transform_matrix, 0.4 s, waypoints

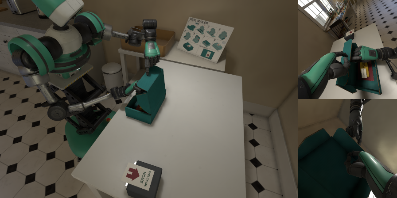R 579 27 903, 98 3 -19, 18 18 97, 0, tips 33 78 95, 29 111 121, 5 40 64, -10 38 59, -22 37 55. L 530 112 996, 1 0 -100, -53 84 -1, 0, tips 33 -78 95, 30 -111 120, 5 -40 64, -10 -37 59, -22 -38 55. Base. Camera 860 -571 1476, -32 65 -69, 90 44 1
right matrix: -0.061 0.182 0.981 0.579 0.984 0.178 0.028 0.027 -0.170 0.967 -0.190 0.903; gripper: 0.000; thumb: 0.033 0.078 0.095; index: 0.029 0.111 0.121; middle: 0.005 0.040 0.064; ring: -0.010 0.038 0.059; little: -0.022 0.037 0.055
left matrix: -0.845 -0.535 0.013 0.530 -0.535 0.845 -0.004 0.112 -0.009 -0.010 -1.000 0.996; gripper: 0.000; thumb: 0.033 -0.078 0.095; index: 0.030 -0.111 0.120; middle: 0.005 -0.040 0.064; ring: -0.010 -0.037 0.059; little: -0.022 -0.038 0.055
base: 0.000 0.000 0.000

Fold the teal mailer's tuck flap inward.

right matrix: -0.058 0.192 0.980 0.577 0.984 0.178 0.024 0.026 -0.170 0.965 -0.199 0.883; index: 0.029 0.109 0.121; little: -0.021 0.037 0.055
left matrix: -0.849 -0.527 0.030 0.527 -0.526 0.850 0.031 0.112 -0.042 0.011 -0.999 0.975; thumb: 0.033 -0.078 0.094; index: 0.030 -0.104 0.123; ring: -0.010 -0.037 0.058
base: 0.000 0.000 -0.001
